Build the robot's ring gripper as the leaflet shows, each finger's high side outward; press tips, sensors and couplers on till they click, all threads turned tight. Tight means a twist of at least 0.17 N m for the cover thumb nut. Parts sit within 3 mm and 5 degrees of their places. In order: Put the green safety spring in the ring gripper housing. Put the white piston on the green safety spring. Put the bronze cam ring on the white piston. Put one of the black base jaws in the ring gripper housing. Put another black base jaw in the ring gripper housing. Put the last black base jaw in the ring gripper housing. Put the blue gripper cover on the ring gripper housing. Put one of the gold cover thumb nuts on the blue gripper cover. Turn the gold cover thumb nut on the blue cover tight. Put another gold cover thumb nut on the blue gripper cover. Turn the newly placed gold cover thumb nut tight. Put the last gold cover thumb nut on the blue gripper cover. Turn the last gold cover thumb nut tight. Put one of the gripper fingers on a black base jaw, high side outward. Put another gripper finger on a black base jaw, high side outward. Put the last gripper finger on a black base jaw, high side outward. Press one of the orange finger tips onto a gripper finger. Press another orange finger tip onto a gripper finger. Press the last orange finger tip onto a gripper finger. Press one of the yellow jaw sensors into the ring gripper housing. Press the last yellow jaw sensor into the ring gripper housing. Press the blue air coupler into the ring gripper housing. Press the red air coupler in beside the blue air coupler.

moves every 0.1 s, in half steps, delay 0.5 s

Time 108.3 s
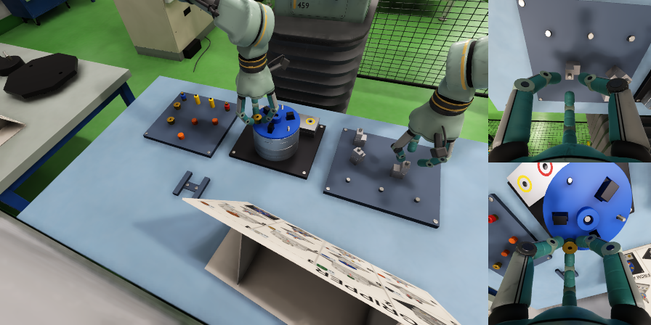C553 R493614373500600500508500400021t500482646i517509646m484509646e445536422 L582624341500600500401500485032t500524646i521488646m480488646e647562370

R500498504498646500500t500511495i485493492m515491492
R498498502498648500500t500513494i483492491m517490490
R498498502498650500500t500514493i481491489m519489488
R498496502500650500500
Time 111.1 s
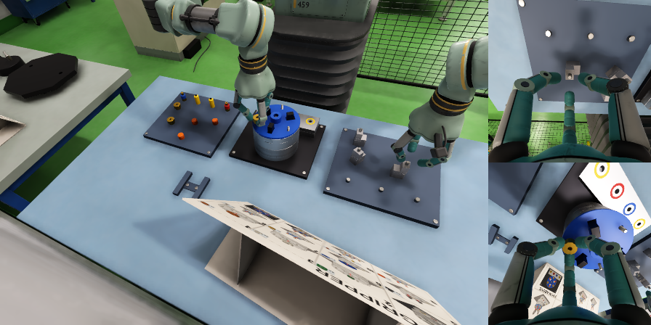C553 R493614373499600500587500451019t500483646i516509645m485508646e441562421 L582624341500600500401500485032t500524646i521488646m480488646e647562370

hold
hold
Ri487494493
hold
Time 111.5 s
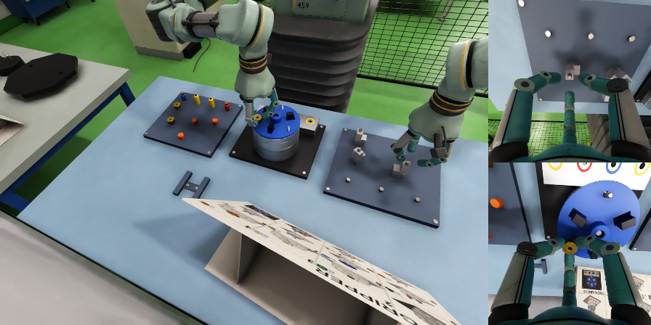C553 R493614373499600500554501416019t500483646i516509646m485508646e441566420 L582624341500600500401500485032t500524646i521488646m480488646e647562370

Rt500507497i490496496m511494495
R500492502t500502499i497499499m504498499
R500488502t500499500i501500500m499500500
R498486502t500498500i502501500m498501500
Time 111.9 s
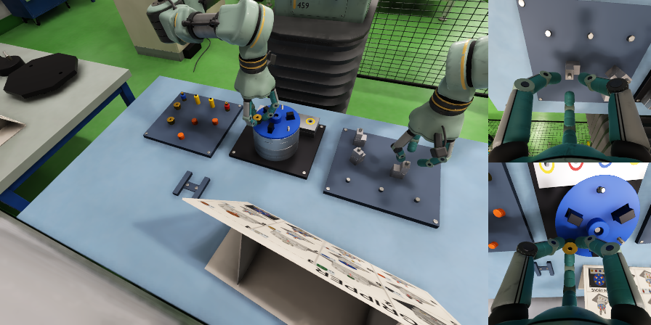C553 R493614374499600500552500415020t500483646i516510646m484509646e441567420 L582624341500600500401500485032t500524646i521488646m480488646e647562370

R498486504500498500500t500497500i503502500m498502500
R498490504500484500500m498502500
R498494504500464500500m498502500
R498498502500428500500t500498500m498501500
R498498502500394500500i501500500
R500498502500370500500t500498500
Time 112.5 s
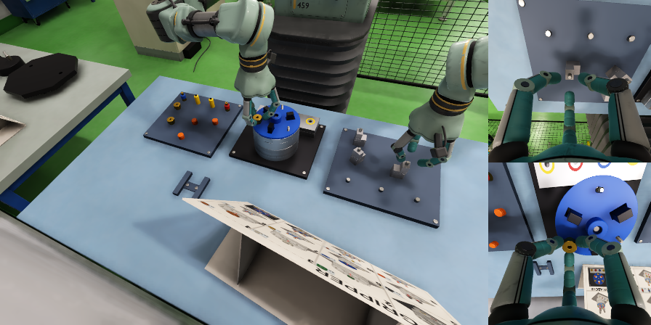C553 R493612373499600500552500415026t500479646i518511646m482510647e442566420 L583624341500600500401500485032t500524646i521488646m480488646e647562370

R500496504500358500500
R500496504500354498500
R498498504502352498500
R498498504502352500500
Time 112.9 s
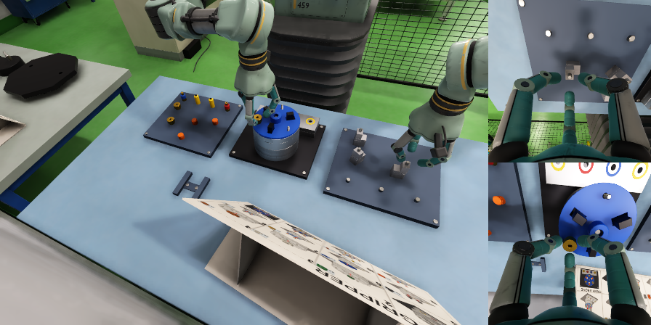C553 R493612373499600500581501441030t500477646i520512646m480511647e441563420 L582624341500600500401500485032t500524646i521488646m480488646e647562370

R498498504500352500500
R500496502500350500500
R500496502500350500500
R500498504500350500500
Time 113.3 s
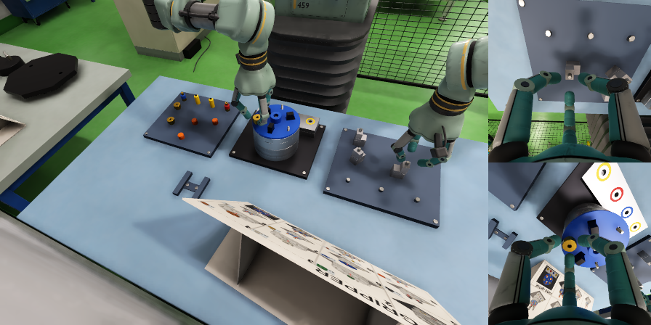C553 R493612374500600500599500514031t500476646i520512646m480511647e441557421 L582624341500600500401500485032t500524646i521488646m480488646e647562370

R498498504500352500500
R498498504500352498500
R498496502500352498500
R500498502500350500500
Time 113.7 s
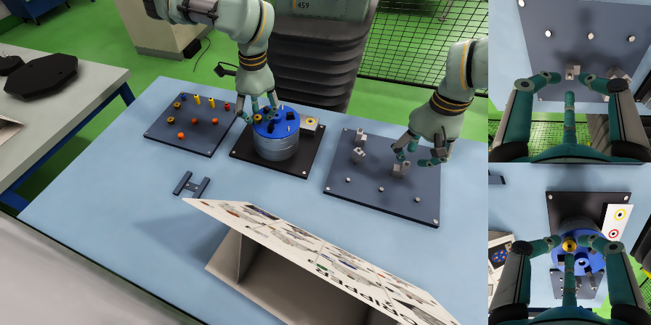C553 R493612373499600500567500574031t500476646i520512646m480511647e441551421 L582624341500600500401500485032t500524646i521488646m480488646e647562370

R500498504500350500500
R500498504500350500500
R498498504500350500500
R498496502500350500500
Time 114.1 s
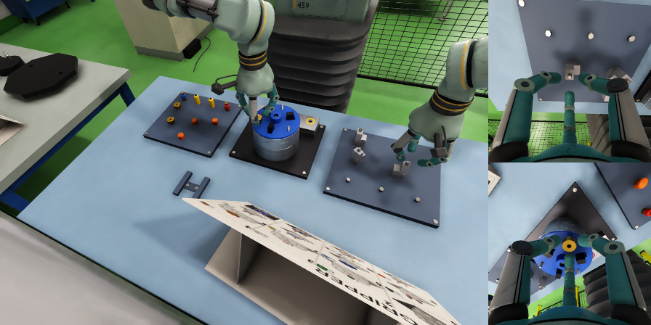C553 R493612374500600500485500599031t500476646i520512646m480511647e441547422 L582624341500600500401500485032t500524646i521488646m480488646e647562370

R498496502500350500500
R498496502500352500500
R500498504502352500500
R500498504502352500500
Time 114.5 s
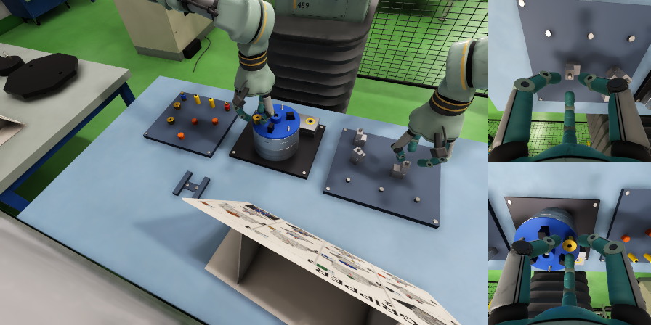C553 R493612374500600500425500566031t500476646i520512646m480511647e442543422 L582624341500600500401500485032t500524646i521488646m480488646e647562370

R500498504500350500500
R498498502500350498500
R498498504500350498500
R498496502500350500500
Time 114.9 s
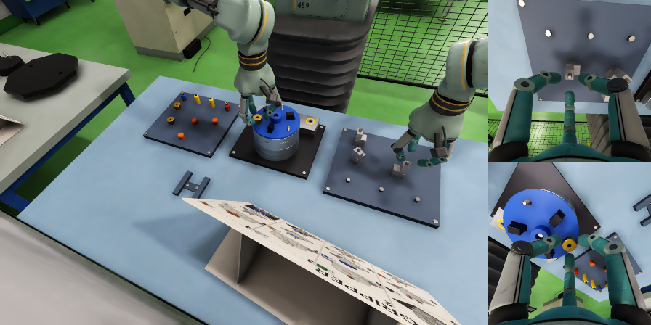C553 R493612373499600500400499493031t500476646i520512646m480511647e443539422 L582624341500600500401500485032t500524646i521488646m480488646e647562370

R498498504500356500500
R500502504500378500500
R500506504500408500500
R500506502500444500500
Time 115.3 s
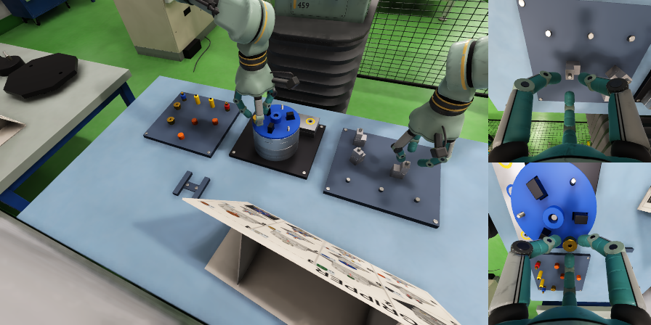C553 R493612374500600500435500424031t500476646i520512646m480511647e444537422 L582624341500600500401500485032t500524646i521488646m480488646e647562370

hold
hold
hold
hold
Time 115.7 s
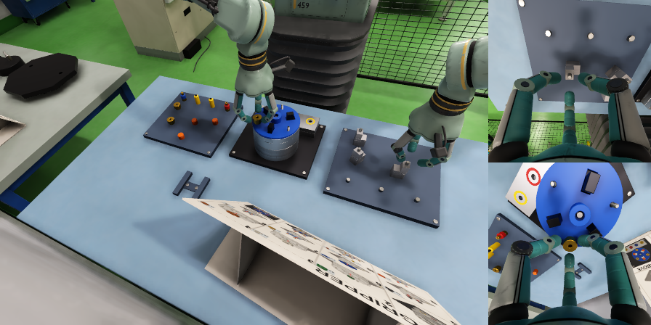C553 R493613374500600500497500400031t500476646i520512646m480511647e445535422 L582624341500600500401500485032t500524646i521488646m480488646e647562370

hold
R498500504t500503500i497498500m504498500
R498502504t500504500i496498500m505497500
Rt500504500i496498500
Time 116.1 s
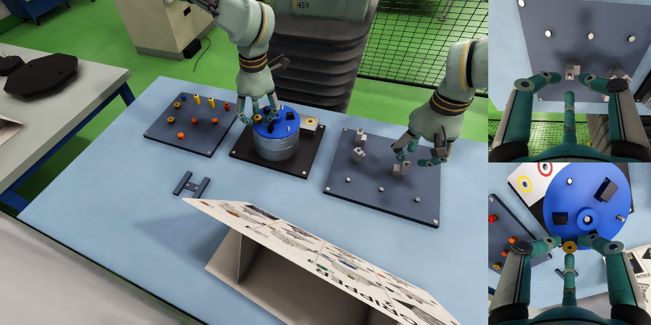C553 R493613373500600500510500400031t500476646i520512646m480511647e445535422 L582624341500600500401500485032t500524646i521488646m480488646e647562370

R498502504500502500500i499500500m501500499
R498500504500516500500t500505498i493496497m508495496
R500500504500536500500t500511495i484491492m516491491
R500498504500572500500t500515492i478487486m522487486
R500498504500606500500t500515492i478488486m522487486e496520494
R500498504500630500500
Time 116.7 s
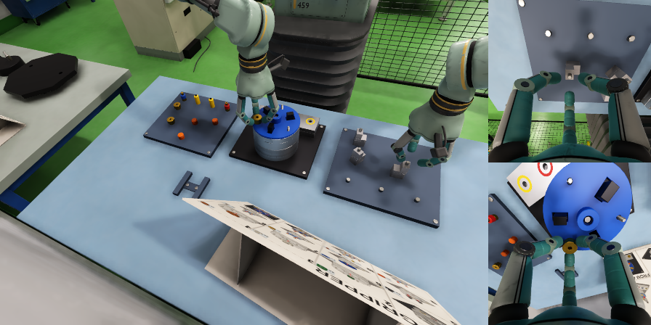C553 R493614373500600500510500400023t500480646i517510647m483509647e445536422 L582624341500600500401500485032t500524646i521488646m480488646e647562370

R500496504500642500500t500515492i477488486m522487486
R500496504500648500500t500517491i475487483m525485483
R500496504500650500500t500518490
R500496504498650500500i475486483
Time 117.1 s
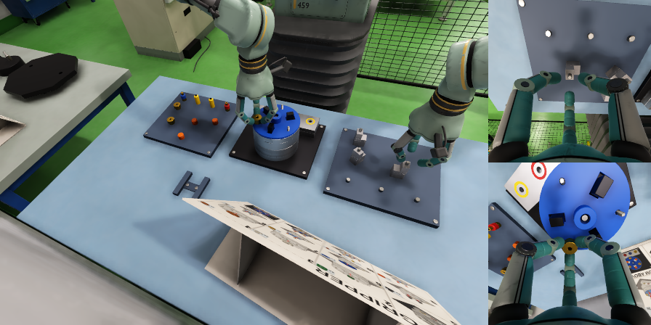C553 R493614373500600500480500402019t500483645i516508646m485508646e445537422 L582624341500600500401500485032t500524646i521488646m480488646e647562370

R500496504498650500500
R500496502498648500500
R498496502500650500500
R498496502500650500500
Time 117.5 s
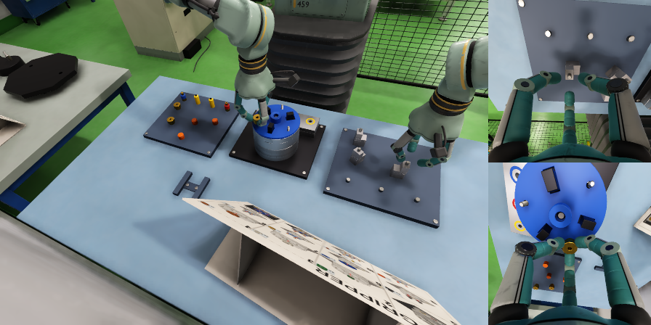C553 R493614374500600501418500443018t500483645i516509646m486508645e443540422 L582624341500600500401500485032t500524646i521488646m480488646e647561370

R498496502500650500500
R498496502500650500500
R498496502500650502500
R498496502500650502500e498532496
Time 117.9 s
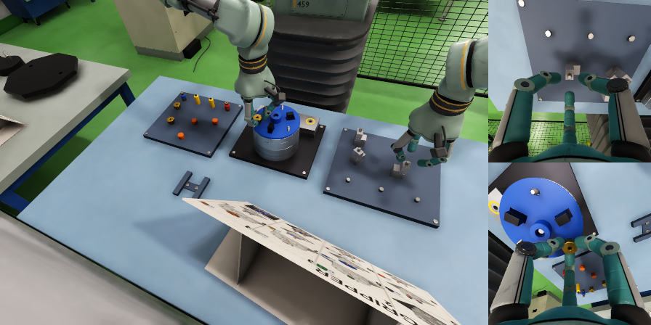C553 R493614374500600500402500518018t500483645i516508646m486508645e442543422 L582624341500600500401500485032t500524646i521488646m480488646e647561370

R498496502498650502500
R498496502498650500500
R498496504498648500500
R498496504500648500500
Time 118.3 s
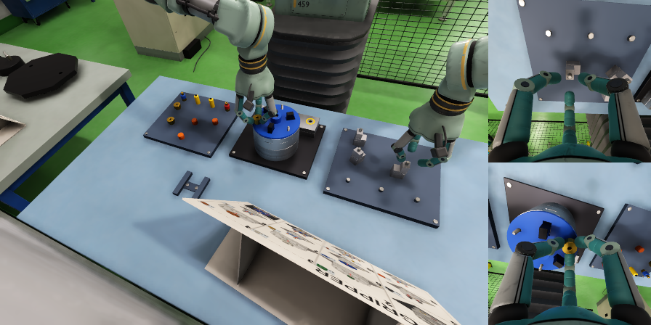C553 R493614374500600500436500577018t500483645i516508646m486508645e442546422 L583624341500600500401500485032t500524646i521488646m480488646e647561370

R498496504500650500500
R498496504500650500500
R498496504500650500500
R498496504500650500500
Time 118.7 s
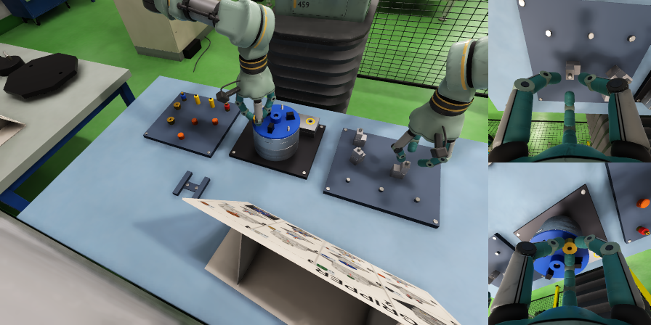C553 R493614373500600500511500599018t500483645i516508646m486508645e441551421 L583624341500600500401500485032t500524646i521488646m480488646e647562370

R498496504500650500500
R498496504500650500500
R498496504500650500500
R498496504500650500500
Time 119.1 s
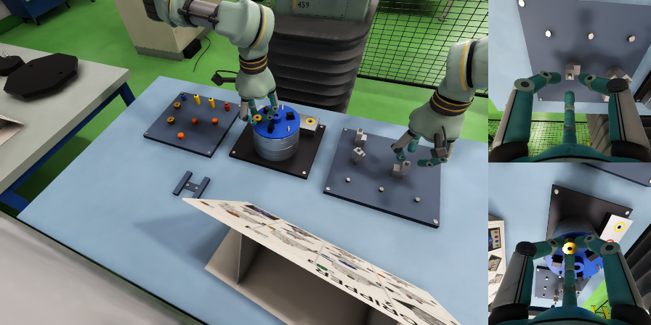C553 R493614373500600500584500554018t500483645i516509646m486508645e440556421 L582624341500600500401500485032t500524646i521488646m480488646e647562370

R498496504500644502500e510542494
R500496504500620502500
R500496504500590500500
R500496504500556500500
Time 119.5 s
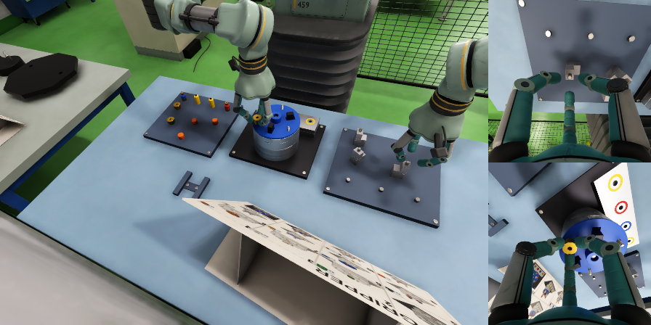C553 R493614373500600500598500478018t500483645i516509646m486508645e441561421 L582624341500600500401500485032t500524646i521488646m480488646e647562370

Ri474487483m524484483
hold
hold
hold
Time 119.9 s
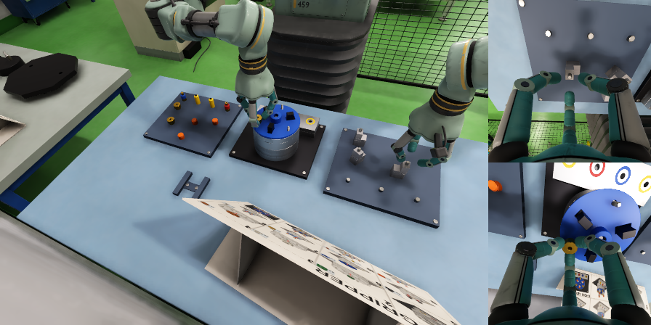C553 R493614373499600500562501422018t500483645i516509646m486508645e441567420 L582624341500600500401500485032t500524646i521488646m480488646e647561370

hold
hold
hold
R500494504
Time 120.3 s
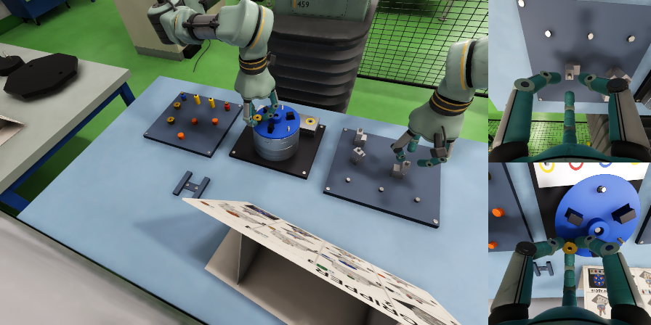C553 R493614373499600500552501414018t500483645i515509646m485508645e442568420 L582624341500600500401500485032t500524646i521488646m480488646e647561370

hold
Rt500515492i478487485m522487485
Rt500511495i482490490m518490490
Rm518490489
R500494506t500512494i482490489
Rt500513494i481490489m519489488
Rt500515493i479488487m521488486
R500492506t500508497i489494494m511493494
R500488506t500499500i499500500m501500500
R500486504t500498500i501501500m499501500
R500484504t500497500i502501500m498501500
R498488504500492500500i502501500
R498492502500476500500i502501500
R498496502500446500500m500500499
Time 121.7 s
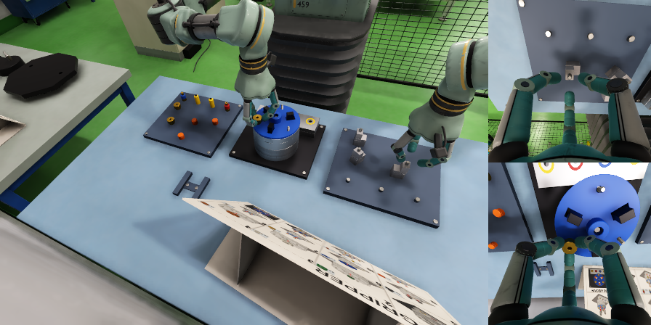C553 R493614373499600500552501415020t500482646i516509646m485508646e442567420 L582624341500600500401500485032t500524646i521488646m480488646e647561370

R498498502500410500500
R498498504500382500500i501500500m498501500
R498498504500364500500t500499500i502501500m498502500
R500496502500356498500t500498500
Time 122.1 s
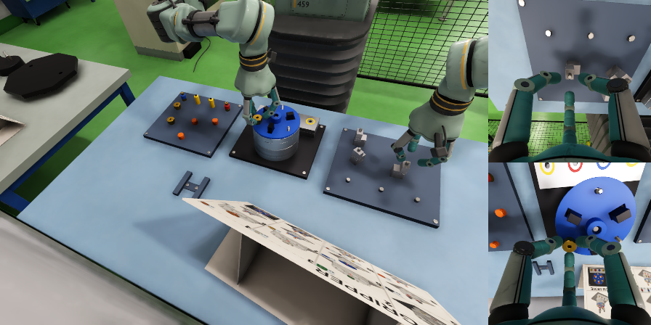C553 R493612374499600500554501416026t500479646i518510646m482510647e442566420 L583623341500600500401500485032t500524646i521488646m480488646e647561370

R500498502500352498500t500498501m499501501
R500498502500352498500m499501501
R498498504500352500500
R498498504500352500500
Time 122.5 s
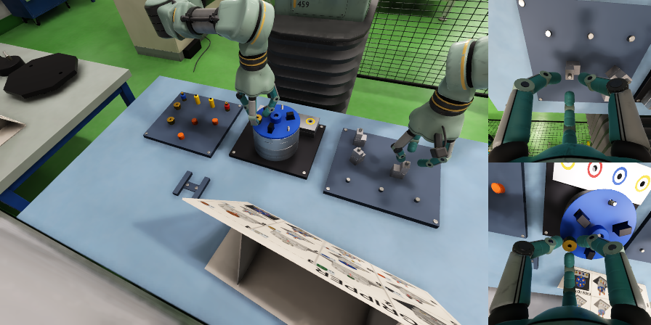C553 R493612374499600500590501456028t500478646i519511646m481510646e441561420 L582624341500600500401500485032t500524646i521488646m480488646e647561370

R498496504500352500500
R500496504500352500500
R500496504500350500500
R500498504500350500500
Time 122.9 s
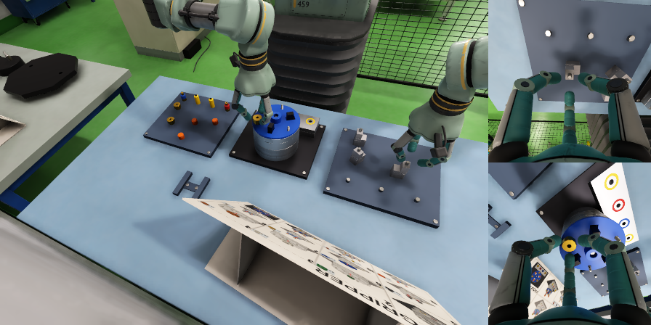C553 R493612373500600500595500533031t500476647i521512646m480512647e441556421 L582624341500600500401500485032t500524646i521488646m480488646e647561370

R498498504500350500500
R498498502500352500500
R498496502500352500500e506480500
R500498502502352500500
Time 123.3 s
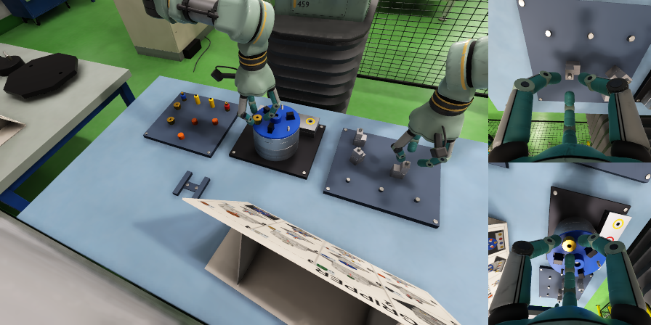C553 R493612374499600500552500585031t500476647i521512646m480512647e441550421 L582624341500600500401500485032t500524646i521488646m480488646e647561370

R500496504502352500500
R500498504502350500500
R498496504500350498500
R498498502500350498500
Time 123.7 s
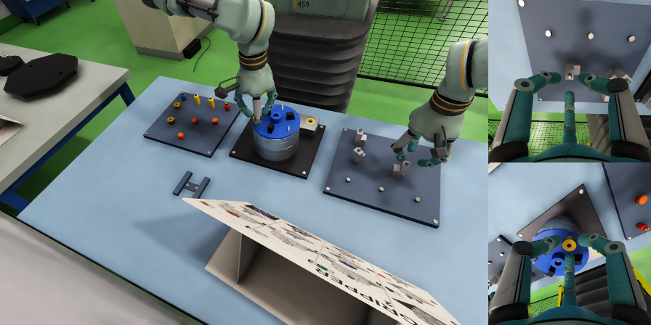C553 R493612374500600500476500597031t500476647i521512646m480512647e442546422 L582624341500600500401500485032t500524646i521488646m480488646e647562370

R498498504500352498500
R498498502500352500500
R500498504500352500500
R498498502500350500500
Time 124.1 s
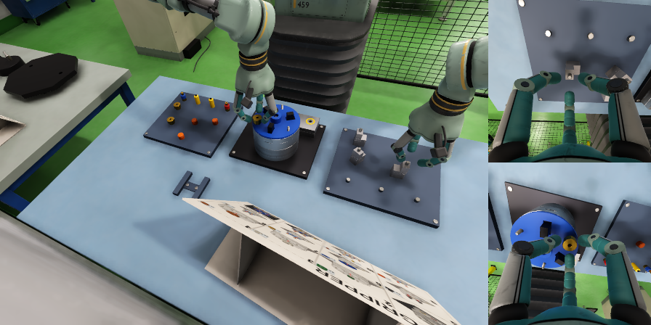C553 R493612374499600500414499551031t500476647i521512646m480512647e443542422 L582624341500600500401500485032t500524646i521488646m480488646e647562370

R500496502500350500500
R498498504500350500500
R500496504500352500500
R498500504502366500500
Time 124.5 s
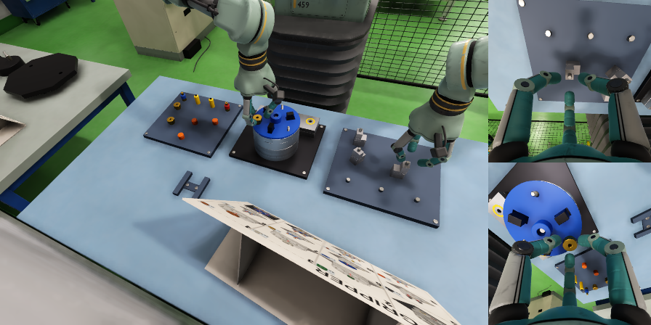C553 R493612374500600500403500475031t500476647i521512646m480512647e443539422 L582624341500600500401500485032t500524646i521488646m480488646e647562370

R500502502500394500500
R500506502500428500500
R500504502500460500500
R498502504
